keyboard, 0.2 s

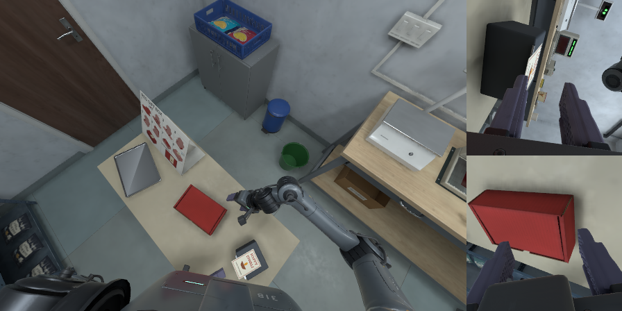R 13 729 55, -51 86 2, 75 45 -49, 70. L -50 810 -230, 89 13 44, 9 -99 13, 36. Base. Head 9 69. Camera 916, 0 93 36, 100 0 0

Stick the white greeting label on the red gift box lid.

L> d10 f22 s13 i5 l4
